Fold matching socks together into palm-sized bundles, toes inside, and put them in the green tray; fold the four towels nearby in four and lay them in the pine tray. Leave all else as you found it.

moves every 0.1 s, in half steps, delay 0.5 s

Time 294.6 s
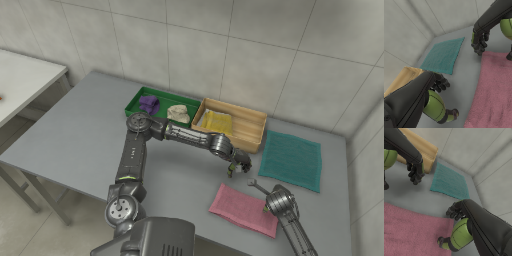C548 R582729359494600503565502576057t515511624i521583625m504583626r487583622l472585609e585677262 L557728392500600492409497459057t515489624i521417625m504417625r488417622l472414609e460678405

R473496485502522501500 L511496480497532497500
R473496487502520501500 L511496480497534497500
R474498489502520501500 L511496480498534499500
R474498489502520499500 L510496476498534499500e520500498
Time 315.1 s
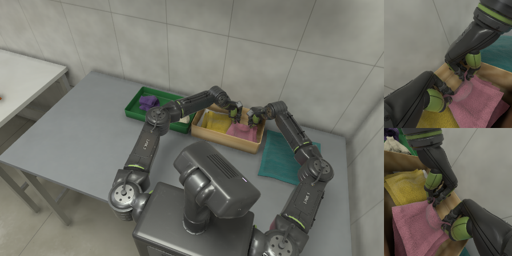C548 R581731461496600499479500598000t519541624i522555627m505556623r488552620l472550610e610686364 L563729467518597483431499427001t511457623i522445627m504437625r488447620l473447609e475679414

R501500498499500498500
hold
R501498498
R501496498 L496496499
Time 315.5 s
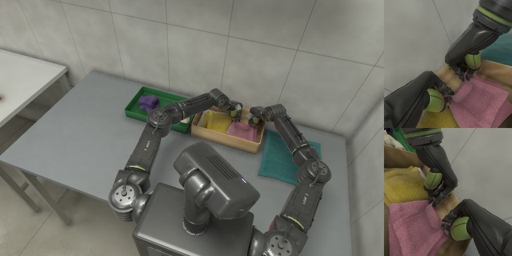C548 R582734465498600506480494598000t519541623i522555627m505556623r488552620l472550610e610689365 L565731470520597489431506427001t511457623i522445627m504437625r488447620l473447609e476681414

R501484496 L496484499
R501470496498500501500e497480503 L494470500
R500456494 L493456496498500501500
R498446492498500501500 L492448494
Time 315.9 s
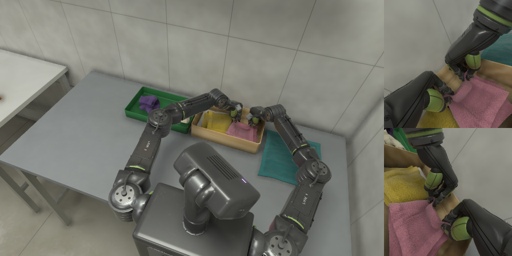C548 R582734465498600506479494598000t519541623i522555627m505556623r488552620l472550610e610689365 L565731470520597490431506427001t511457623i522445627m504437625r488447620l473447609e476681414

R497442488496500499500 L491442492496500501500
R496436487496500499500 L491436490496500501500
R495436483496500501500 L490438486496500501500
R496438478496500501500 L489438482497500503500
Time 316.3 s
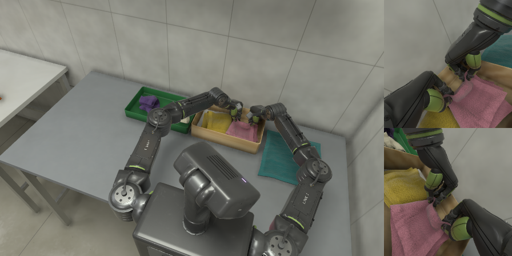C548 R582731464498600505479494598000t519541623i522555627m505556623r488552620l472550610e610686365 L565728470520597490431506427001t511457623i522445627m504437625r488447620l473447609e476680414

R495438476496500501500 L487438477497500503500
R492440473494500502500 L487440475494498502500
R492442471e500464494 L485442475e489466497
R492442471496500499500 L484440473496500501500e488464493
